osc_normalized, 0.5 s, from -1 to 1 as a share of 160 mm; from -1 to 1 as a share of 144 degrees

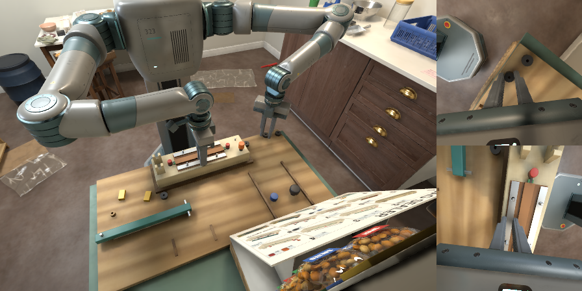R 507 -5 89, 0 0 -100, -100 0 0, 15. L 430 305 35, 0 0 -100, 73 68 0, 23. Base. Camera 982 -131 688, -63 25 -73, 36 93 0

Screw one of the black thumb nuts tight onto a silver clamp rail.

[0.004, -0.007, -0.001, 0.000, 0.000, 0.000, 0.79, 0.002, -0.004, 0.011, 0.000, 0.000, 0.000, 1.00, 0.000, 0.000, 0.000]
